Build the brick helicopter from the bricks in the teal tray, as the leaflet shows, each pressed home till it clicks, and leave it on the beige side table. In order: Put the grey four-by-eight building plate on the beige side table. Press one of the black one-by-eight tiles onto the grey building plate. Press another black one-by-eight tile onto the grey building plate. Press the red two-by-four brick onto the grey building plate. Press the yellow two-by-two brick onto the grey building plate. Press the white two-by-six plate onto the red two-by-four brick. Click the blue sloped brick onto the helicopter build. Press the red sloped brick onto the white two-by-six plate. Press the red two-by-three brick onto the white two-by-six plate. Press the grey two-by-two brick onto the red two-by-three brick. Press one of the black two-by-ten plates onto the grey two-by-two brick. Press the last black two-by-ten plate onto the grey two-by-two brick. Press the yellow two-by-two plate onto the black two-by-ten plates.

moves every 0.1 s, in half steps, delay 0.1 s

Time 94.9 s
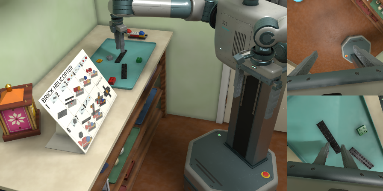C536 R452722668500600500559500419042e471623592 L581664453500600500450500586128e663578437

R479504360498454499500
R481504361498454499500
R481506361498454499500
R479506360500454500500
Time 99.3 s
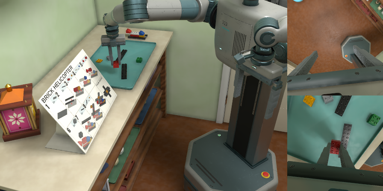C536 R449722634500600499600500507031e485618564 L581664453500600500450500586128e663578437

R534490640502458501500
R534490640501458498500e456490613
R534492640501458498500e461488620
R536492641500456500500e466490623
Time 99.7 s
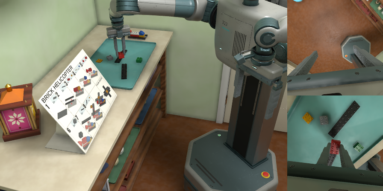C536 R455721657500600500595500531031e476616582 L581664453500600500450500586128e663578437

R536492641500458500500e471494626
R536490641502458501500
R534490640502458501500
R534490640502458501500
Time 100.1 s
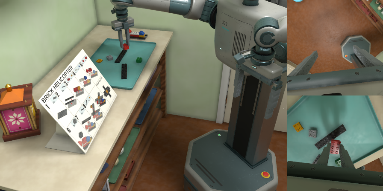C536 R460719681500600500584500554031e471614604 L581664453500600500450500586128e663578437

R535490639500458500500
R535490639500458500500
R537490640502458501500
R537490640502458501500
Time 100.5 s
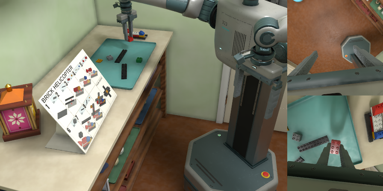C536 R465718705500600499568500573031e469614626 L581664453500600500450500586128e663578437

R537490640502458501500
R535490639502458501500
R533492633502460501500
R532496623502462501500
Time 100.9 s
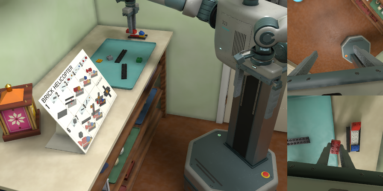C536 R470717725500600500551500586031e473615649 L581664453500600500450500586128e663578437

R528506602502468501500
R521520578502476501500
R514524549
R507516524
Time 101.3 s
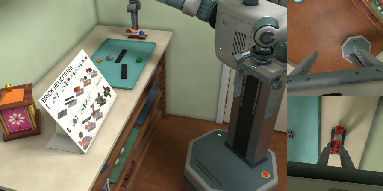C536 R475719745500600500532500595031e478619666 L581664453500600500450500586128e663578437

R504504509500498500500
hold
hold
R503498499
hold
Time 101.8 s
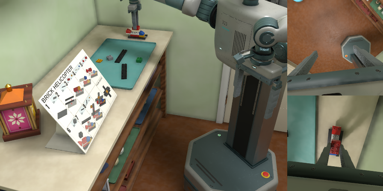C536 R475720747500600500530500595031e479621669 L581664453500600500450500586128e663578437

hold
R502496497
R503496495
hold
hold
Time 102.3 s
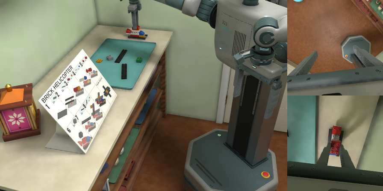C536 R475720747500600500530500595031e479621669 L581664453500600500450500586128e663578437

hold
R501506498500498500500
R501516498
R501524498
R501524498
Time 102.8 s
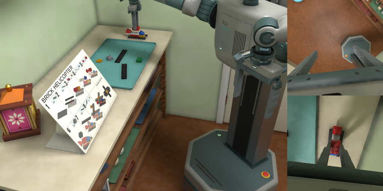C536 R475721747501600500530500595031e479621669 L581664453500600500450500586128e663578437

R503516499
R503508499
R504504497
R503504499
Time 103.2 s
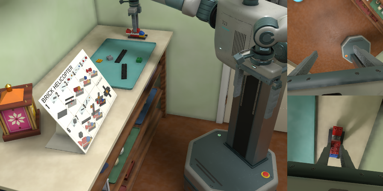C536 R475725747501600500530500595031e479623670 L581664453500600500450500586128e663578437

R503506499
R503510499
R503520499
R503530499
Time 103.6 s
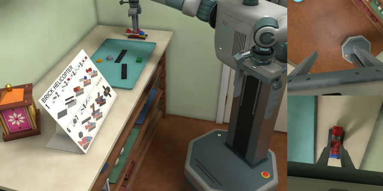C536 R475726746501600500530500596031e479624670 L581664453500600500450500586128e663578437

R503532499
R503524499499500502500
R503510499
R503498499
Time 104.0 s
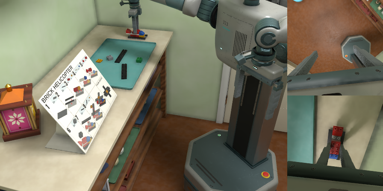C536 R475728746500600501529499596032e479624670 L581664452500600500450500586128e662578437

R503494499
hold
R503494499
hold
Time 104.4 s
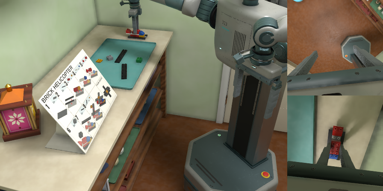C536 R475728747500600500529500596031e479624670 L581664453500600500450500586128e663578437

hold
hold
hold
R503496499500500500511
hold
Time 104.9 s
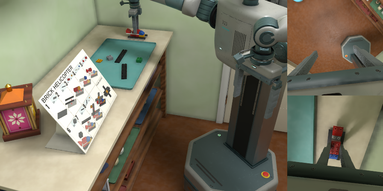C536 R475727747500600500529500596031e479624670 L581664453500600500450500586128e663578437

hold
hold
R501494498
R498472492500502500500
R490452481500506500500
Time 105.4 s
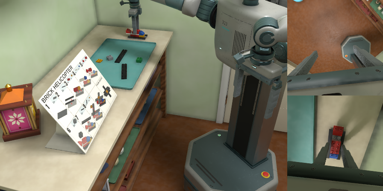C536 R475727746500600500529500596042e479623670 L581664453500600500450500586128e663578437

R474450451500514500500
R460466420500522500500
R447484395500528500500
R439498384500532500500
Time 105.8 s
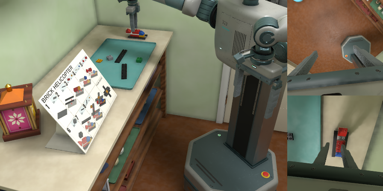C536 R471720740500600500536500593042e477619662 L581664453500600500450500586128e663578437

R437506378500534500500
R437508378500536500500
R438508376500536500500
R437508375498534499500
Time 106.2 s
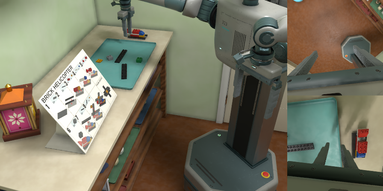C536 R461721720500600501553500585042e471618643 L581664453500600500450500586128e663578437

R435508374498534499500
R434508376498534499500
R434508376499534502500
R436508377499534502500
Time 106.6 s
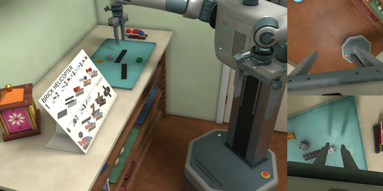C536 R449722698500600500570499572042e468619624 L581664453500600500450500586128e663578437

R441508385499534502500
R445512394500530500500
R457520417500524500500
R468528439498518499500
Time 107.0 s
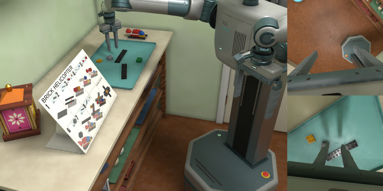C536 R439724678500600500582500557042e468622607 L581664453500600500450500586128e663578437

R483522465
hold
hold
hold
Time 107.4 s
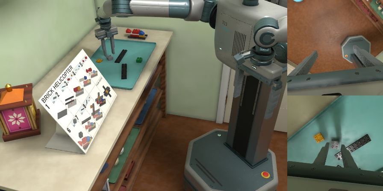C536 R435728670501600500587499550042e468625601 L581664453500600500450500586128e663578437

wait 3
R501498503
hold
R501498503
hold
hold
R502510501
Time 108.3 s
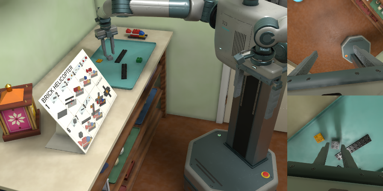C536 R435728670500600500587500550042e468625602 L581664453500600500450500586128e663578437

R503520502
R503528502
R502528501
R502522501
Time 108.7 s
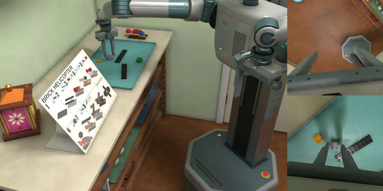C536 R435731671500600500587500550042e468627602 L581664453500600500450500586128e663578437

R500512500
hold
hold
hold
R502500501502500501460
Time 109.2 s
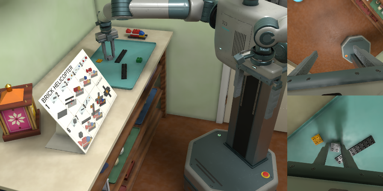C536 R435734671501600500587500550042e468629602 L581664453500600500450500586128e663578437

R502500501502500501460
R503498499500500500469
hold
R503484502
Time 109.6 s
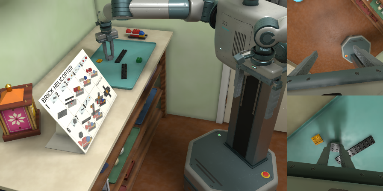C536 R435734670500600500587500550031e468629602 L581664453500600500450500586128e663578437

R503460504499502502500
R511442517499506502500
R525438541500514500500
R543448570500522500500
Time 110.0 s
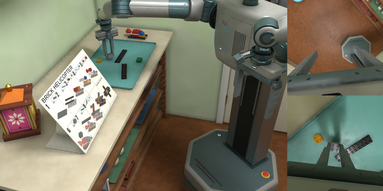C536 R435729671500600500587500549031e468626602 L581664453500600500450500586128e663578437

R556464593500528500500
R564478607500532500500
R566486612500536500500
R567486613500536500500
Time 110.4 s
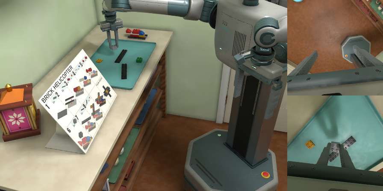C536 R443722685500600500593500536031e468622611 L581664453500600500450500586128e663578437

R567486613501536498500
R567486613501536498500
R569486614501536498500
R569486614502536501500
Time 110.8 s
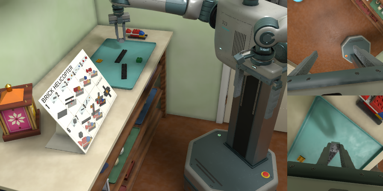C536 R454720704500600500599500515031e467622627 L581664453500600500450500586128e663578437

R569486614502536501500
R567486613502534501500
R567486613500534500500
R566488608500534500500
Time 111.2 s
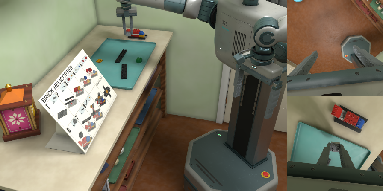C536 R465718724500600500600500494031e470624644 L581664453500600500450500586128e663578437

R561492600502532501500
R551502581502526501500
R537516562502520501500
R524522539
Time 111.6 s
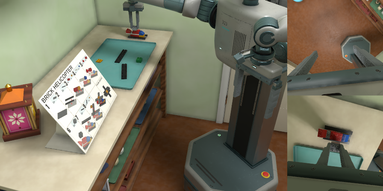C536 R475717741500600500597500476031e474626660 L581664453500600500450500586128e663578437

hold
R508506507
hold
hold
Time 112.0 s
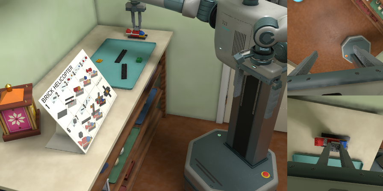C536 R477720746500600500596500471031e476628665 L581664453500600500450500586128e663578437

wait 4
R501496498
hold
hold
R502498501500502500500
hold
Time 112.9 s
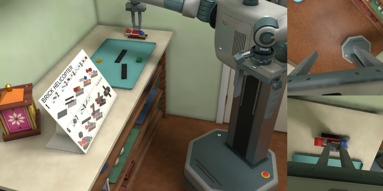C536 R477720746500600500596500471031e476628665 L581664453500600500450500586128e663578437

R502500501
R500502500
R500506500
R503510499
